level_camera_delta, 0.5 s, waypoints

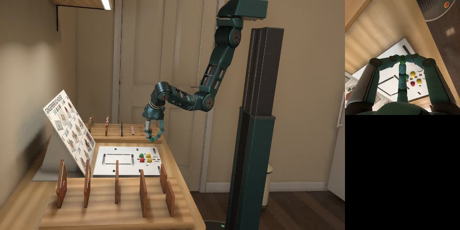R -65 433 1387, 0 100 2, 56 1 -83, 13, tips 0 -14 153, 13 8 153, -13 8 153. Base. Camera 513, 2 22 97, 100 -7 0

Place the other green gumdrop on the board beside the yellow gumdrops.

R531510385499470499487t500503499i495497498m505497498
